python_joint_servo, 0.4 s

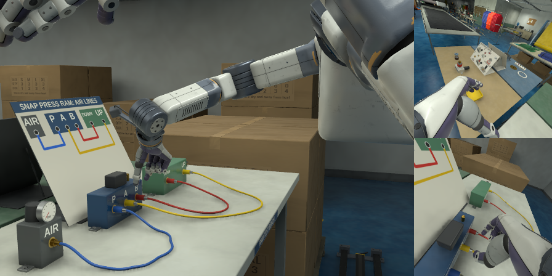R joints 76 23 -98 84 47 -102 162, 616 -178 116, 34 0 -94, -1 -100 -1, 25, tips 15 19 124, 15 74 125, 7 44 73, -10 41 64, -22 40 58. L joints -37 55 91 141 71 -99 97, 320 492 444, 69 -26 -68, -27 -96 9, 96, tips 15 12 123, 21 -106 124, 4 -106 125, -13 -107 122, -28 -104 102. Torso joints 814. Base. Camera 59 804 387, 35 -93 -14, -94 -35 0
right.servo_j([1.320, 0.402, -1.717, 1.461, 0.816, -1.777, 2.823])
right.gripper.move(0.025)
right.move_thumb(0.015, 0.019, 0.124)
right.move_index(0.015, 0.074, 0.125)
right.move_middle(0.007, 0.044, 0.073)
right.move_ring(-0.010, 0.041, 0.064)
right.move_little(-0.022, 0.040, 0.058)
left.servo_j([-0.643, 0.963, 1.589, 2.464, 1.237, -1.732, 1.685])
left.gripper.move(0.096)
left.move_thumb(0.015, 0.012, 0.123)
left.move_index(0.021, -0.106, 0.124)
left.move_middle(0.004, -0.106, 0.125)
left.move_ring(-0.013, -0.107, 0.122)
left.move_little(-0.028, -0.104, 0.102)
torso.move(0.814)
base.move(0.000, 0.000, 0.000)

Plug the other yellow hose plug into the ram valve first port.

right.servo_j([1.377, 0.549, -1.664, 1.800, 0.885, -1.960, 2.917])
right.gripper.move(0.024)
right.move_thumb(0.015, 0.019, 0.125)
right.move_ring(-0.010, 0.041, 0.065)
left.servo_j([-0.643, 0.965, 1.588, 2.464, 1.236, -1.733, 1.686])
